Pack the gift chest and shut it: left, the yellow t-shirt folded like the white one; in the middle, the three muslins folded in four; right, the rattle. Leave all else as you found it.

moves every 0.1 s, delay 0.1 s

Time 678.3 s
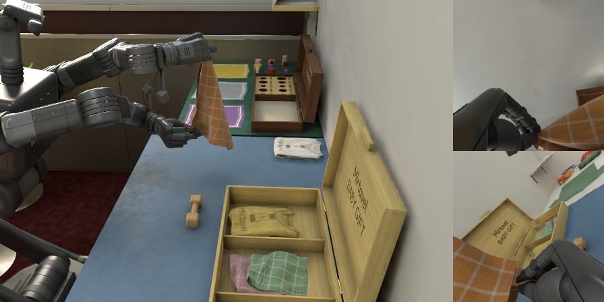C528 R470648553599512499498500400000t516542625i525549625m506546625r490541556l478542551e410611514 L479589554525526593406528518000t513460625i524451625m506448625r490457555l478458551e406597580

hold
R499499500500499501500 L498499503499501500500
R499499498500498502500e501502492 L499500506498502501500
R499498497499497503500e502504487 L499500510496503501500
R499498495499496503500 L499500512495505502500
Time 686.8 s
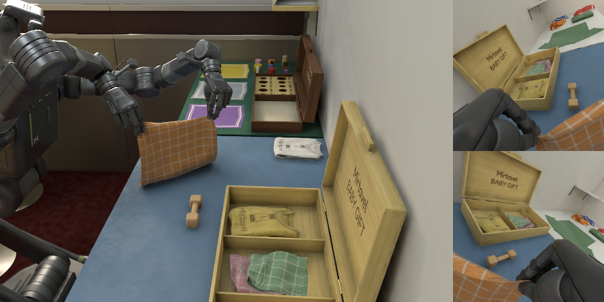C528 R430641538530595493551478417000t516543624i525549625m506546625r490543556l478542551e387572491 L481642568488594470454522586000t512462625i523453624m507449626r490457555l478458551e419637638

R511519476495500497500 L511519477495500497500e502509486
R511520477495500497500 L511519478496500497500
R511520477496500497500 L510520479496500498500t504478492i498506497m498509495
R511522478497500498500 L511521479497500498500t504479493i498505498m499508496
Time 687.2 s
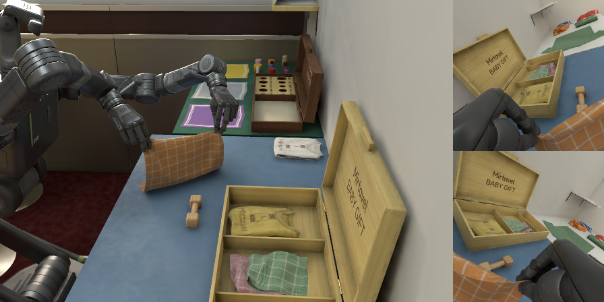C528 R435649528534593487550470419000t516543624i525549625m506545625r490543556l478542551e390575488 L487650559491593464455529585000t512462625i523453624m507449626r490457555l478458551e420641632

R511522478498500498500 L511522480497500498500
R510522479498500499500 L510522480498500498500
R508520481498500499500 L508520483
R507517485498500499500 L507516486499500499500
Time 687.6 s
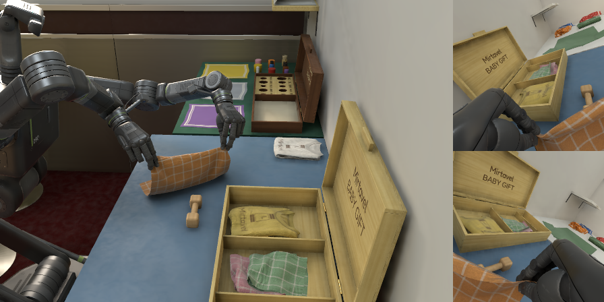C528 R440659519535592484550467420000t516543624i525549625m506545625r490543556l478542551e393581484 L492660550493591460456533583000t512461625i523453625m507448626r490457555l478458551e420645624

R505512489 L505512491
R503509493 L503508494
L500503497t504478492i498507497m498509495
R499500499 L499500500
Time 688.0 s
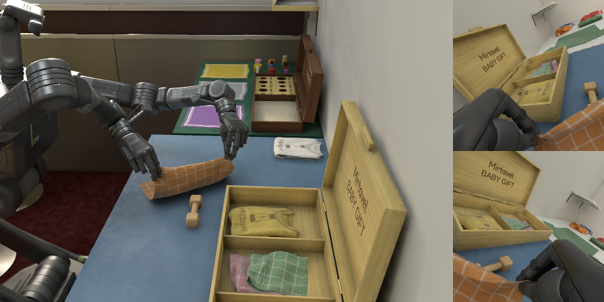C528 R442664515536592483550466420000t516543624i525549625m506545625r490543556l478542551e395584482 L494665546493591460456534583000t512461625i523453625m507448626r490457555l478458551e420645618

Lt505475490i497508496m498511494r500500501
Lt505471488i497510496m499512494
Lt506467485i496512494m499515492
R498499503 L498499503t507464483i496513494m499516491
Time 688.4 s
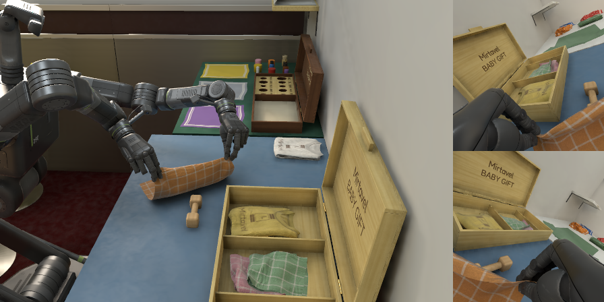C528 R442664515536592483550466420000t516543624i525549625m506545625r490543556l478542551e395584482 L494665546493591460456534583000t513461625i525454624m507448626r490457556l478458551e420646618

R496499507 L495498507499499499500t506463482m497517490
R493499512 L493499512i494513493
R491498516e503498517 L491499515i496515492
R489499520 L489499518
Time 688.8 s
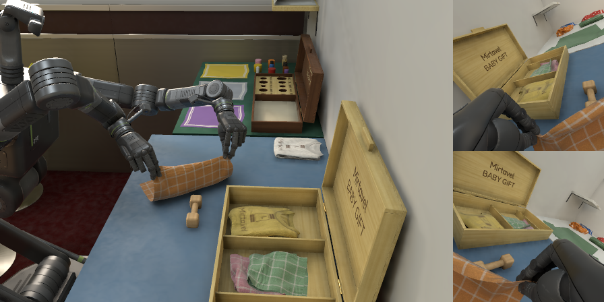C528 R440664519536592483550466420000t516543624i525549625m506545625r490543556l478542551e396584486 L492665550495591459455535582000t513460625i524453625m507448626r490457556l478458551e419649624

R488499522 L487500521i494514493
R487502523 L487503521
R487506522 L487507520
R487512520 L488511519e491510522
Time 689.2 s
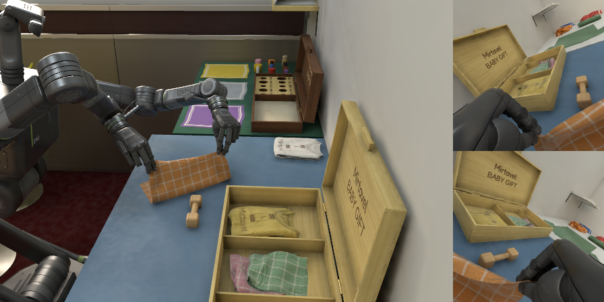C528 R436665528536592483550466420000t516543624i525549625m506545625r490543556l478542551e397584493 L488667557495591459455535582000t513460625i525454624m508448626r490457556l478458551e417653632

R488515519 L488513519
R488516518 L489515518
R488517518 L489516516
R490516515e511521516 L491513513
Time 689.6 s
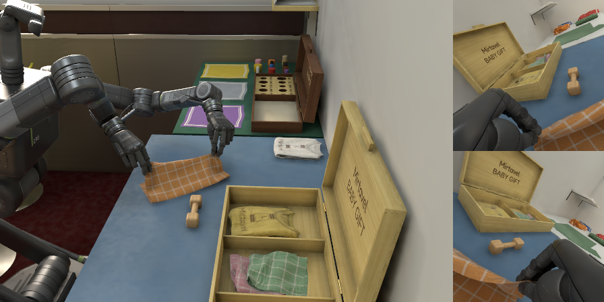C528 R431672536536592483550466420000t516543624i525549625m506545625r490543556l478542551e401588502 L483673565495591459455535582000t513460625i525454624m508448626r490457556l478458551e413658641

R492513512500500499500e512524509 L493511511t506466485i494511495m497516492
R494509507e510522503 L495508507t505473490i495508497m498513494r499500499
R496506504500500500500e507517501 L496505504t504480493i496505498m498510496l500500499
R497503502 L497503502
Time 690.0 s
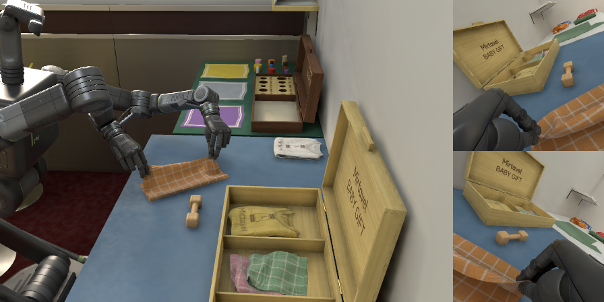C528 R428677541537591483549465420000t516543624i525549625m506545625r490543556l478542551e406597507 L481678570495591459455535582000t513460626i524453625m509448626r490457556l478458551e410662646

Lt503479493i497507497l501500500
hold
L499499499
Li498508497
R499501499e502505499 L499501500m499511495
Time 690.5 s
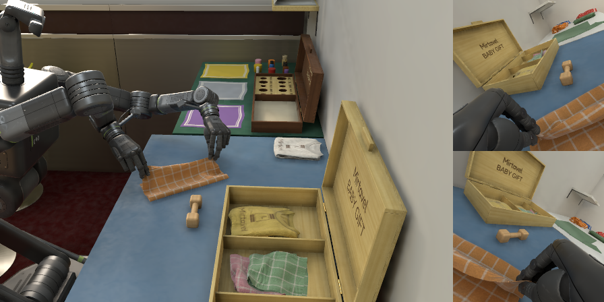C528 R428678541536591483549465420000t516543624i525549625m506545625r490543556l478542551e407599507 L480678570494591459455535582000t512460626i524452625m506448627r489457555l478458551e409663646

R499503500e504511497 L499502500
R499505501e505515498 L500504501499500500500
R499508502499500499500e506516500 L500507502
R499509503e505516504 L500508503
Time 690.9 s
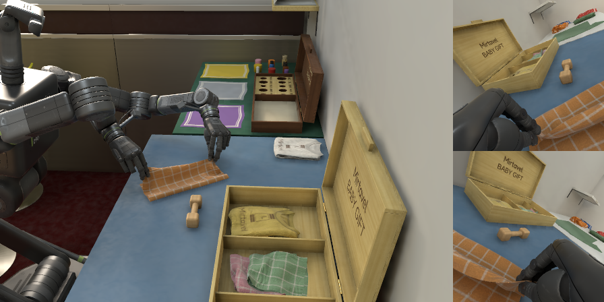C528 R428680542537591482549465420000t516543624i525549625m506545625r490543556l478542551e408604507 L481681571494591458455535582000t512460626i524453625m507448627r489457555l478458551e409664646

R499511504e505518504 L499510503499500499500
R499510503499500500500e504516504 L499509504
R499509503e504517502 L500507503
R499506502499500499500e503513502 L500505502
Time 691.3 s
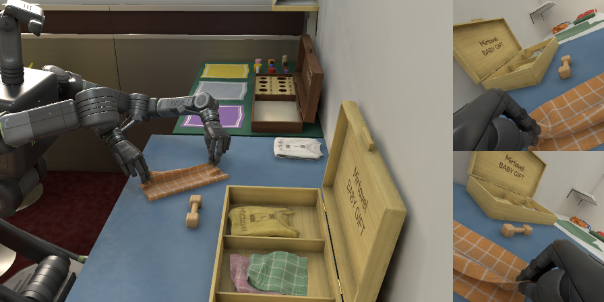C528 R428684543537591481549464421000t516543624i525549625m506545625r490543556l478542551e410609508 L481684572495590457456537582000t512460626i524453625m507448627r489457555l478458551e407666647

R499504501e502509501 L500503501
L499501501
hold
hold
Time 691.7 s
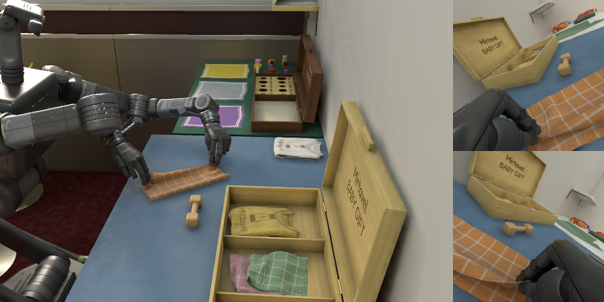C528 R428686544538591480548463421000t516543624i525549625m506545625r490543556l478542551e411614509 L481686573495590457456537582000t513460626i524453625m507448627r489457555l478458551e407666647

hold
R500497498 L500497498
R501494496501500501500 L501494496
R502490493 L502490493
R503487490e496482491 L503488490
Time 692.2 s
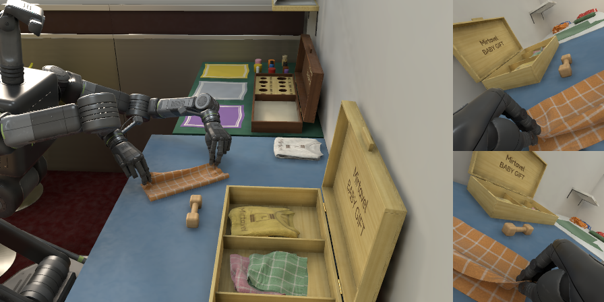C528 R429684543537591481549464421000t516543624i525549625m506545625r490543556l478542551e410612506 L482684572495590457455536582000t513460626i524453625m507448627r489457555l478458551e408665646

R505484487501500500500e493473490 L504485487501500500500
R506482485e491469489 L505483486
R506482484e489469490 L506483485
R506483484e490475487 L506484484
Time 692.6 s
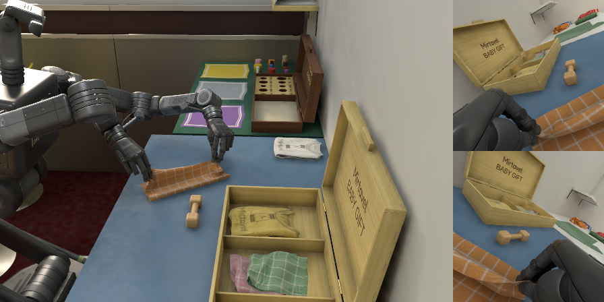C528 R432678537537591482549465420000t516543624i525549625m506545625r490543556l478542551e407600503 L484679566495590458455536582000t513460626i524453625m507448627r489457555l478458551e412662641

R507483484 L507482484
R507485483499499500500 L507486483499500499500
R508485482 L508486483
R508487481499500499500 L508487483499500499500
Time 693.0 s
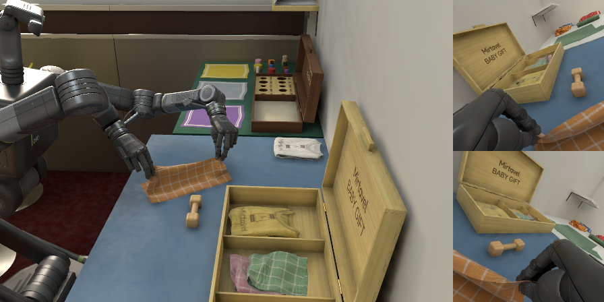C528 R435672531537591482550464421000t516543624i525549625m506545625r490543556l478542551e404595497 L487673560495590457456537582000t513460626i524453625m507448627r489457555l478458551e414658636

R510489479498501499500 L508488481498500499500
R510492480498500499500 L508492482
R504497490 L503497492
R496502503501500500500 L497502503501500500500
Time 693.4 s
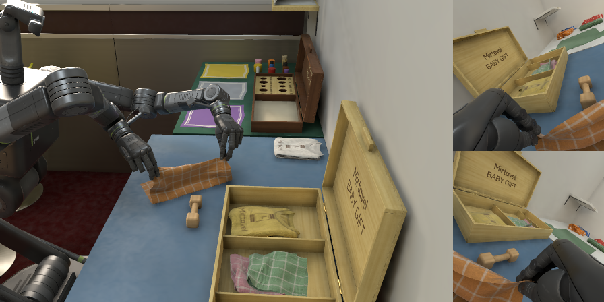C528 R439668523538590480549462421000t516543624i525549625m506545625r490543556l478542551e401592490 L491669553496589455456539581000t513460626i524453625m507448627r489457555l478458551e417654629

R491507514 L493507513
R490510518 L491510517501500500500
R490513519501500500500 L490512518t504477492m499511494
R490513518 L491512517501500500500t505474490i496509496m499513493
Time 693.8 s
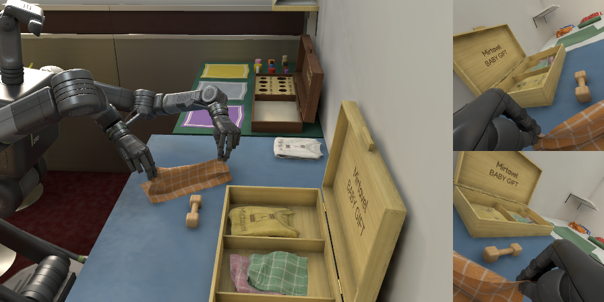C528 R436673530537591481549463421000t516543624i525549625m506545625r490543556l478542551e404595495 L488674559496590457456537582000t513460626i524453625m507448627r489457555l478458551e415658634

R490514516 L492512515t505471488i495511495m498514492
R491514516 L492512514t503479493i497508497m497511495
R491515516499500500500 L492513515
R492515515e508520516 L493514514499500500500t504476491i498510496m497512494
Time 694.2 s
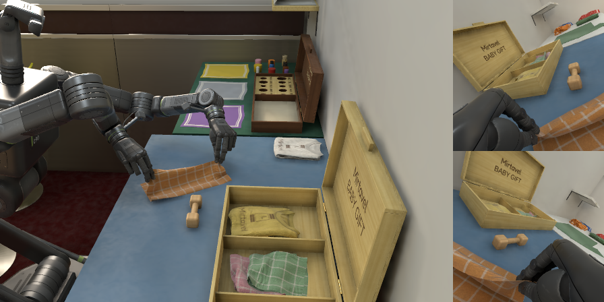C528 R432679537537591481549463421000t516543624i525549625m506545625r490543556l478542551e407600504 L485680566496590457456537582000t513460626i524452625m508448627r489457555l478458551e411663640

R493514512e509526507 L494513511t504477492m497513494
R494513508e509530500 L494512508i497508496
R496510505e506523500 L496508505
R497507503e504517499 L497505503
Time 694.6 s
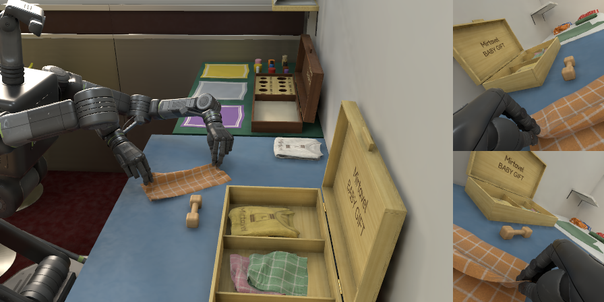C528 R430685541537591481549463421000t516543624i525549625m506545625r490543556l478542551e410611506 L483685570496590456456538581000t513460626i524452625m507448627r489457555l478458551e408666644

Re502509499 Li497508497
R498500500 L498500500
hold
hold
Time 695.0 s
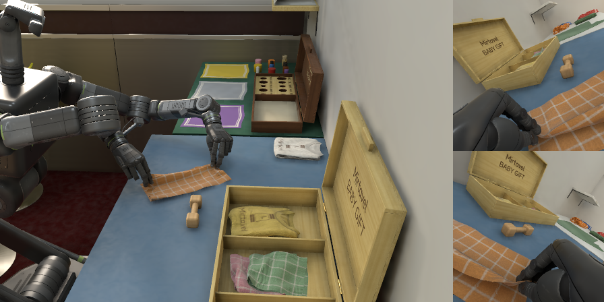C528 R430686542537591481549463421000t516543624i525549625m506545625r490543556l478542551e411613506 L483686570496590456456538581000t513461626i525453625m508448627r489457555l478458551e408667644

hold
R498501501 L498500502
R497502503 L497502504
R496502505 L496502506501501500500
R496501505 L496501505
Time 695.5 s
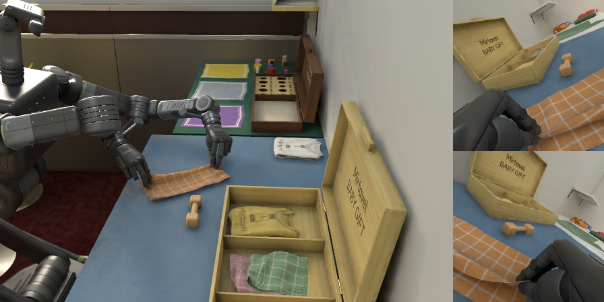C528 R429686543537591481549463421000t516543624i525549625m506545625r490543556l478542551e411614507 L482687572495590457456537582000t513460626i525453625m508448627r489457555l478458551e407667645

R497501503 L497500503
hold
hold
hold
R498499500501499500500t502527486i494487494m499490493r500500501 L499498500501500501500t503481494i497504498m498509495r500500501l501501501
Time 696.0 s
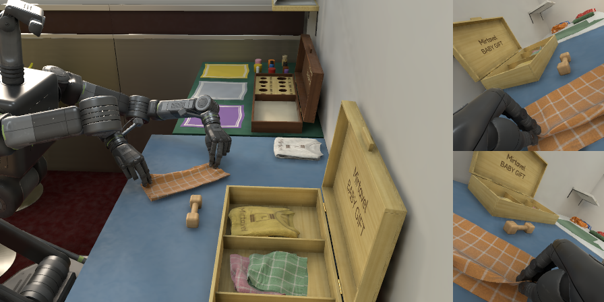C528 R429687544537591481549463421000t516543624i525549625m506545625r490543556l478542551e411615508 L481687573495590457456537582000t513460626i525453625m508448627r489457555l478458551e407668646

R498498500503499501500t500508495i499502499m500505498r500498503l501498502 L498498501502500502500t502497498i501492501m499496498r500501502l500500503e503493502
R498498501505500502500t499484500i499519501m501526502r500499505l500499504 L498498502504500502500t502515500i501479502m499485500r501502506l501502506e504491502
R498497501505500503500t498474501i497523500m501528502r500499505l500499505 L498497502506499503500t503518499i502476501m500482499r501502509
R498497502506500504500t499472501i498519499m500523500r500499504l500499504e498491493 L498497502507499503500t501521499i499481499m500483499l500501503
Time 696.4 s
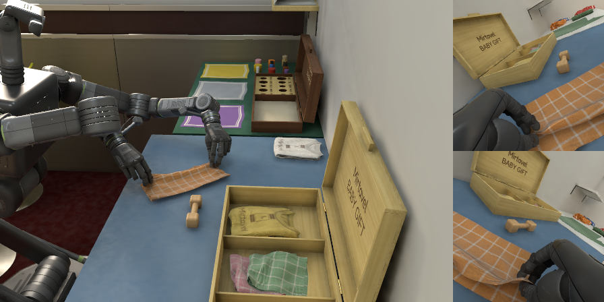C528 R428687545535593486550469419020t515531624i525565626m507567626r490542561l478540555e411614506 L481687574492592462455531584021t515471626i525436627m506435627r490459562l479460556e408665647

R498497501506500504500t499487500i498511499m500509499r500500502l500500502e497488495 L498496501506500503500t500511499i499489499m500490499l500500502
R498497501506500504500t500497500m500502500r500500502l500500502e497488494 L497497502506500503500i499495499
R498498501506500503500r500500502 L497498501506500503500l500500502
R497498502505500503500m500499500r500500502e498493496 L498497502505500503500
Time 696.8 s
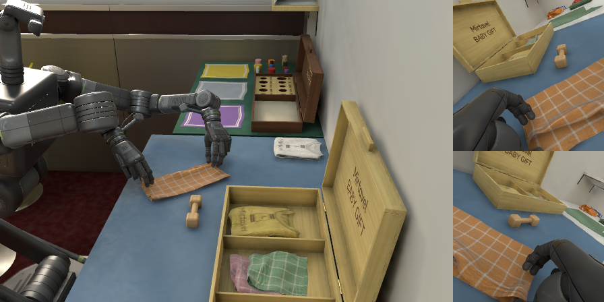C528 R428686546530595493552478417043t515518624i523575625m506576625r490541563l478540558e410610504 L480686575489594469453523586041t515482625i524425625m506425626r491459565l478460558e409662646

R497498503504500502500r500500502l501500501 L497497502504500502500l500501501
R497497504503500502500 L496496504503500501500
R496496504503500502500r500499501 L496496504503500501500
R496496504l500499501 L496496504502500501500
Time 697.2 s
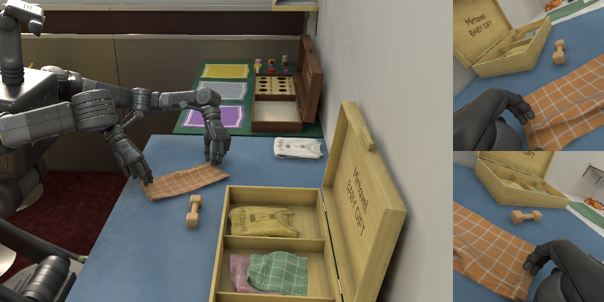C528 R427686548527596498552484416042t515518624i523575625m506575625r490541566l479540559e410608502 L479686577486596474453516587042t515482625i524425625m506425626r491459566l478461559e410660647

R496496505501500501500 L496495504502500501500
R495494507501500501500 L495494506
R495492507502500500500e498492505 L495492507501501501500
R495489507502500500500e495483508 L495489508501500501500
